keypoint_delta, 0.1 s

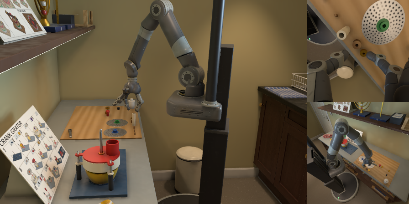R -119 563 1771, 1 100 1, -86 1 51, 42, tips 0 -34 176, 30 123 158, 0 31 178, -30 124 157. Base. Camera 672, 1 28 96, 100 -3 0

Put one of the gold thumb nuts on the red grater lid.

R501528538501501498491499498t500500500i500501499m500501500r500501500 B500500500
